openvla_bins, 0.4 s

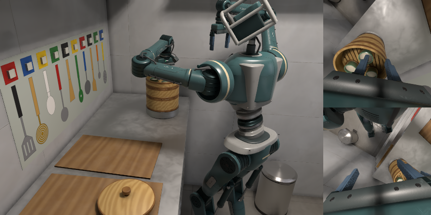R 314 -330 1364, -1 91 41, -80 24 -55, 110. L 9 -179 1450, -8 85 53, -88 19 -43, 46. Base. Camera 711, 1 -91 -41

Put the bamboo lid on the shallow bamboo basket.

128 128 128 128 128 128 255 97 186 62 113 132 120 106 128 128 128
